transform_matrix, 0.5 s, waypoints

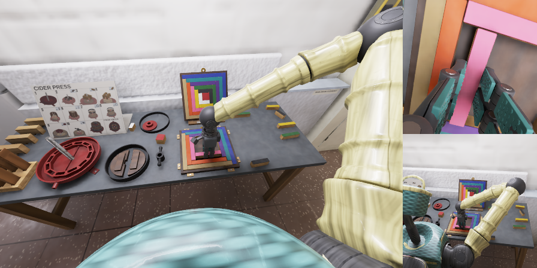R 546 -102 755, 0 0 -100, 100 -1 0, 21. Base. Camera 129 -11 1347, 68 -9 -73, -13 -99 0
matrix: 0.008 1.000 -0.002 0.546 1.000 -0.008 0.001 -0.102 0.001 -0.002 -1.000 0.755; gripper: 0.021
base: 0.000 0.000 0.000

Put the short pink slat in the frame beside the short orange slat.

matrix: 0.008 1.000 -0.001 0.547 1.000 -0.008 0.007 -0.102 0.007 -0.001 -1.000 0.748; gripper: 0.036
